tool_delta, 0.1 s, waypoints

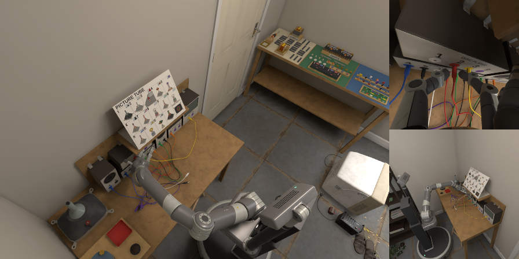R -276 1324 704, -28 65 71, 54 -50 67, 20, tips 0 -22 176, 30 125 156, 0 21 178, -30 123 159. Camera 1460, 6 81 59, 100 -7 0

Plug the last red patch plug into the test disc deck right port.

R499501500499500500491t500505500i500500500m500496500r500502498
